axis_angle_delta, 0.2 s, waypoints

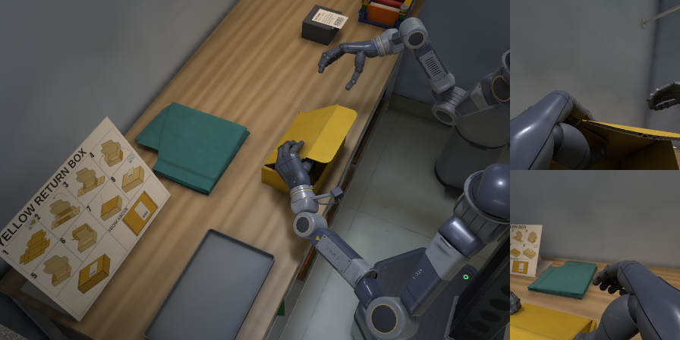R 530 -153 1034, 25 65 -72, 96 -8 27, 75, tips 15 2 124, 21 92 125, 4 91 125, -12 93 121, -28 93 108. L 543 54 949, 20 -95 -23, -73 1 -68, 7, tips 14 -28 124, 20 -49 125, 4 -51 123, -12 -58 121, -28 -54 110. Base. Camera 250 909 2008, 28 -54 -79, -90 -44 -1

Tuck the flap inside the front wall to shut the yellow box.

right position: -0.1 2.1 0.8; rotation: -0.82 0.57 0.00 9.2; gripper: 7.5; thumb: 0.0 0.0 0.0; index: 0.0 0.0 0.0; middle: 0.0 0.0 0.0; little: 0.0 0.0 0.0
left position: 0.2 0.1 -0.4; rotation: 0.24 0.74 0.63 0.8; gripper: 0.0; thumb: -0.1 -1.9 -0.6; index: 0.0 1.1 -0.5; middle: 0.1 0.8 -0.5; ring: 0.0 0.0 0.0; little: 0.2 0.4 -0.1
base: 0.0 0.0 0.0
